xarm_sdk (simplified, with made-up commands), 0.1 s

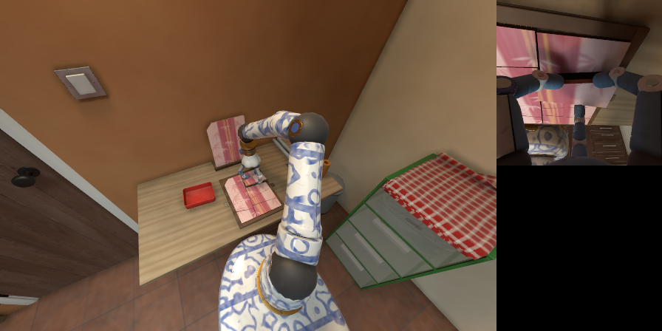R 505 -70 834, -22 -8 -97, -26 -96 14, 52, tips 0 -31 133, 27 12 133, -36 22 147. Base. Camera 15 126 1498, 64 -22 -74, -32 -95 0
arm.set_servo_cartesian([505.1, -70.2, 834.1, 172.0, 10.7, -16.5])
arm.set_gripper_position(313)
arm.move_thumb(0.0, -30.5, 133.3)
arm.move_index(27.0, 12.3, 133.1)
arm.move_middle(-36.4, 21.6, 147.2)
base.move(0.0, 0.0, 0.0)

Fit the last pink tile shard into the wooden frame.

arm.set_servo_cartesian([504.0, -70.9, 832.8, 171.5, 10.3, -17.1])
arm.set_gripper_position(224)
arm.move_thumb(0.0, -28.1, 132.2)
arm.move_index(25.3, 14.6, 132.0)
arm.move_middle(-24.1, 13.0, 144.2)
base.move(0.0, -0.1, 0.0)
